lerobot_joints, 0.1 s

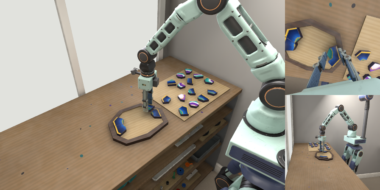R joints -5 41 0 101 0 39 -11, 528 43 64, -1 0 -100, 27 -96 0, 46. Torso joints 432. Base. Camera 41 708 754, 49 -63 -61, -79 -61 -1
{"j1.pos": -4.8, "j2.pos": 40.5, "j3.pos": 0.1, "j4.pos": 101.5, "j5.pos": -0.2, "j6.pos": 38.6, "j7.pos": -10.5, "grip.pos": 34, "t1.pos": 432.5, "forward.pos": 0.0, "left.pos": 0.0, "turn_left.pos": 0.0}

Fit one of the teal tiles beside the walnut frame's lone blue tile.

{"j1.pos": -4.8, "j2.pos": 41.0, "j3.pos": 0.1, "j4.pos": 101.2, "j5.pos": -0.2, "j6.pos": 38.4, "j7.pos": -10.5, "grip.pos": 30, "t1.pos": 432.4, "forward.pos": 0.0, "left.pos": 0.0, "turn_left.pos": 0.0}
